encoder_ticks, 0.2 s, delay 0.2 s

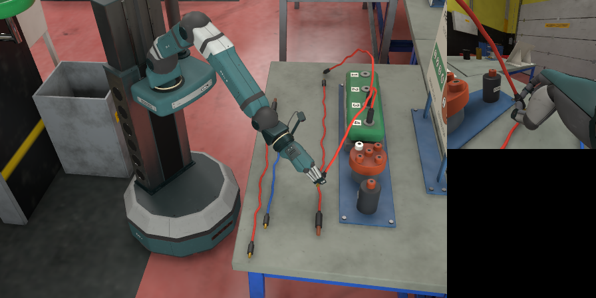R joints 8 44 82 -10 38, 832 -74 81, 56 30 -77, 74 -60 30, 3, tips 19 33 108, 18 58 109, 7 44 64. Torso joints 472. Base. Camera 1319 -859 1029, -56 49 -67, 71 70 -8
2138,2546,2978,1936,2484,3,19,33,108,18,58,109,7,44,64,472,0,0,2048

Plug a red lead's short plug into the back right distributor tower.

2086,2519,2922,1989,2679,0,20,55,92,23,36,93,7,45,63,472,0,0,2048
